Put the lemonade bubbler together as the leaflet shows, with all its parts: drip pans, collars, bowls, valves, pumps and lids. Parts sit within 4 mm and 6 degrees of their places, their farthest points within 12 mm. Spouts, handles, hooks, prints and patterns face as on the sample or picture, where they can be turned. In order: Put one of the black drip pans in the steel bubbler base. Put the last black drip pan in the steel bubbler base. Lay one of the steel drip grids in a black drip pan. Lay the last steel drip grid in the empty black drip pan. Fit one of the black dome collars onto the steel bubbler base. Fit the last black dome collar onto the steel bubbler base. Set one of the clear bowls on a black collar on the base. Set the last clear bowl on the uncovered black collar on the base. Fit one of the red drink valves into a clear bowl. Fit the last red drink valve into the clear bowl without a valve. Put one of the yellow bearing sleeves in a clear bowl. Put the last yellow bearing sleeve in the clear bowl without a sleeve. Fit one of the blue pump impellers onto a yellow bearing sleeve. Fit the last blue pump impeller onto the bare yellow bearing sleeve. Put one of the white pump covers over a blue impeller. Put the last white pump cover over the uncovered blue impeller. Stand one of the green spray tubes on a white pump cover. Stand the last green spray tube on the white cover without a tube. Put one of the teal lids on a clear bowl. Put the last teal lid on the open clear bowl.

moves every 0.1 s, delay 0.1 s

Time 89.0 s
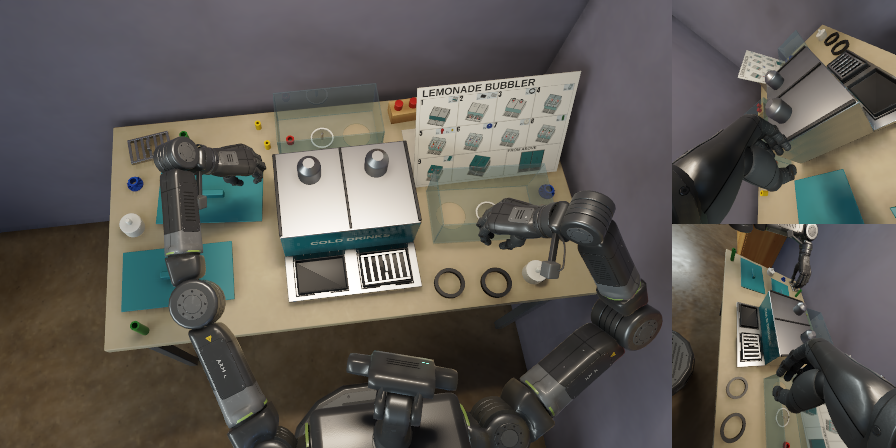C568 R576748337506600497413507548014t515532624i521561625m504562625r487562621l472564609e637754298 L442782390506599512404509474022t515472624i521435626m504434626r488434622l472432609e426754307

R500499499
hold
hold
R499499499 L500499497
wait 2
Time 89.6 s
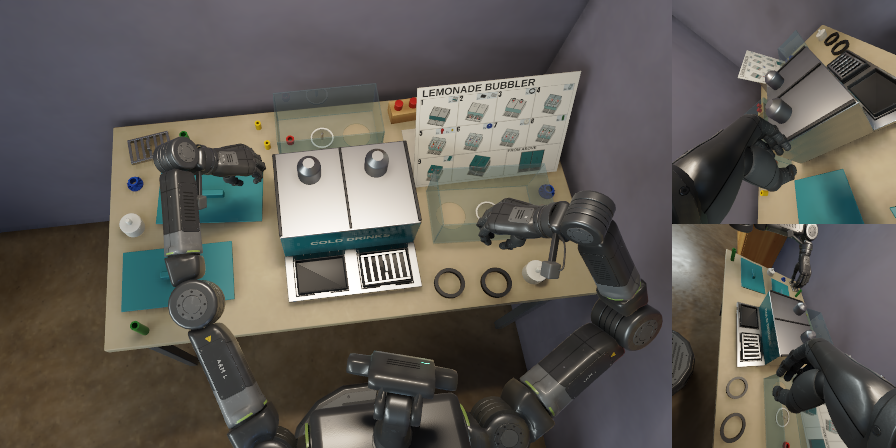C568 R576748337506600497413507548014t515532624i521561625m504562625r487562621l472564609e637754298 L442782389506599512404509474022t515472624i521435626m504434626r488434622l472432609e425754307

hold
hold
B502502500
B506507500
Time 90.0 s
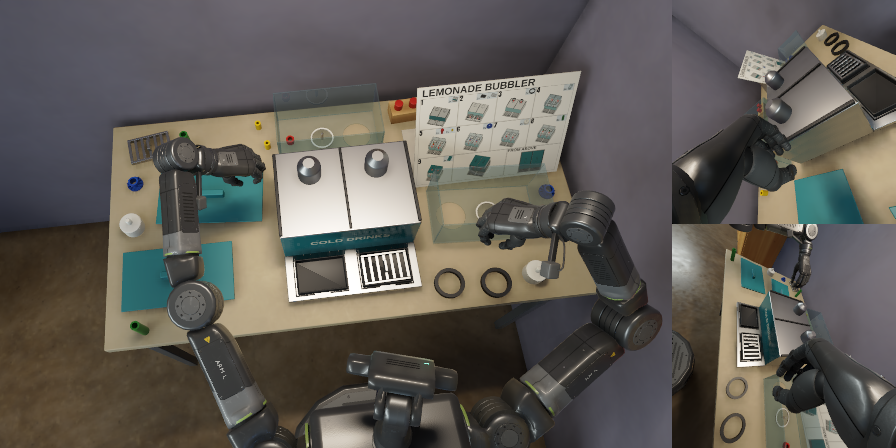C568 R576748337506600497413507548014t515532624i521561625m504562625r487562621l472564609e637754298 L442782390506599512404509474022t515472624i521435626m504434626r488434622l472432609e425754307

B512515500
B519523500
B525530500
B530537501
